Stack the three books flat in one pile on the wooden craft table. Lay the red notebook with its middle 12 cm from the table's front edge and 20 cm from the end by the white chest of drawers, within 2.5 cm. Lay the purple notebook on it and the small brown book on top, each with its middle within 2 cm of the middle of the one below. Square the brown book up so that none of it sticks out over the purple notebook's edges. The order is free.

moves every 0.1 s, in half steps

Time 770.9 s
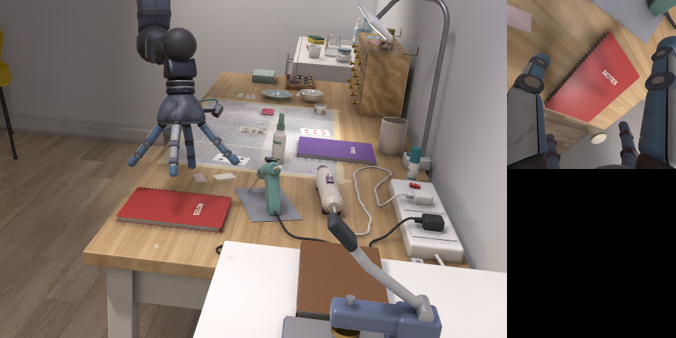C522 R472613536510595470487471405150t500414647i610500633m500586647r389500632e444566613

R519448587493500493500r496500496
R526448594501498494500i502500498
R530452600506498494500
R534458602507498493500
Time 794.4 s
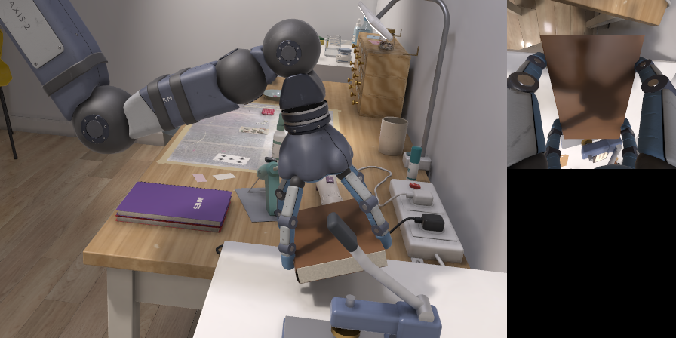C522 R533592425530595495567475430150t500413645i582504647m506580648r418495647e455562439

R491496523498492489500t502526506m477468503
R474496545496484490500t502526506m476468503r538522504
R458494569495476496500t502526506m475468503
R446498584494468499500t502527506r538523504
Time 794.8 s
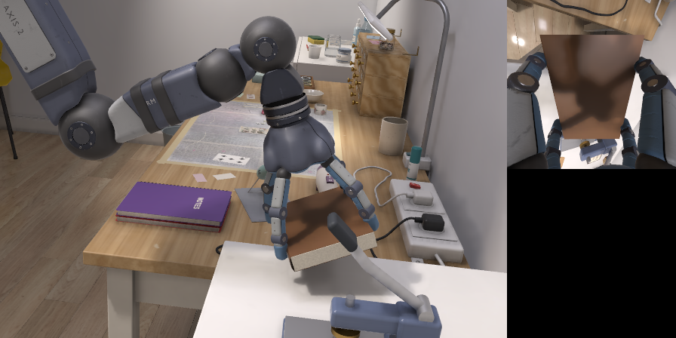C522 R528591434536593496573470438150t500413645i582503647m506580648r418495647e448566443

R440502588494464502500t502527506m474468502r538524503
R436506583495464503500t502527506m473468502
R437508580495464503500t502527506r538524503
R435512577495464503500t502527506r538525503
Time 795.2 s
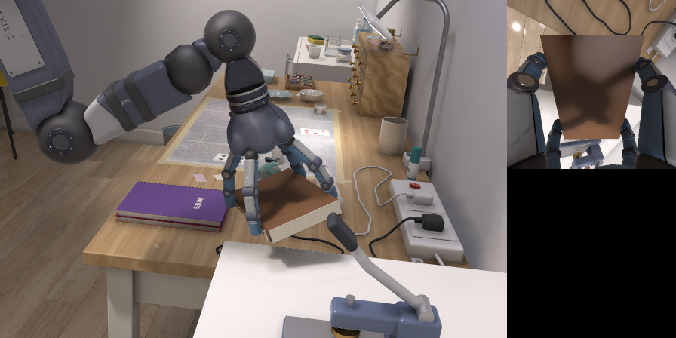C522 R515592452535594501586468461150t500413645i582504647m505580648r418495647e438571448

R434514575497462502500t502527506
R437516573497462502500t502527506r538526503
R436516571497464502500t503527506
R438518570497464502500t503527506r538527503
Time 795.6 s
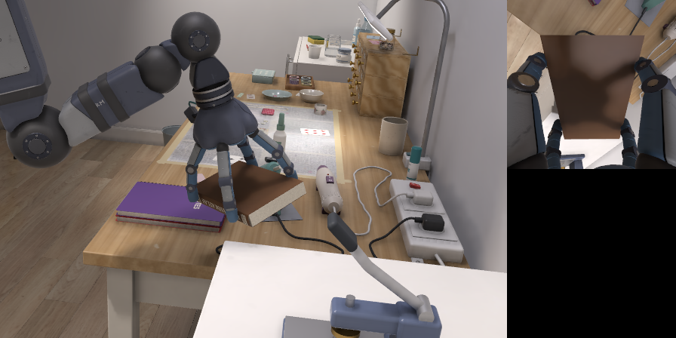C522 R501596468533594507594468487150t500413645i582504647m506580648r418495647e427574451

R438520570498462501500t503527506
R439520572498462501500t503527506
R437522573498464501500t503527506
R439524576498464501500t503528506m473467503
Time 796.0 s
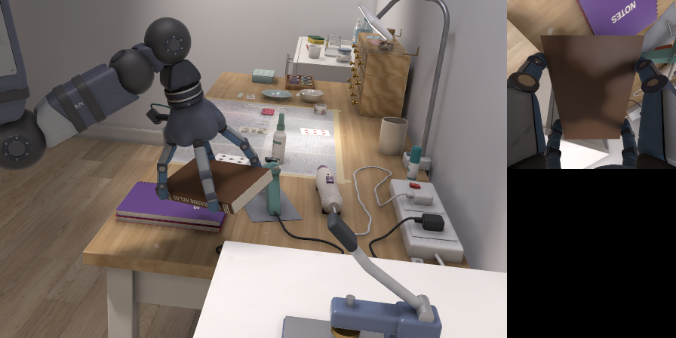C522 R488600484530595513594469514150t500413645i582504647m506580648r418496647e417575450

R441526580500462500500t503528506
R444528583500462500500t503528505m473466502
R446532586501464502500t503528505
R456532584498468504500t503528505
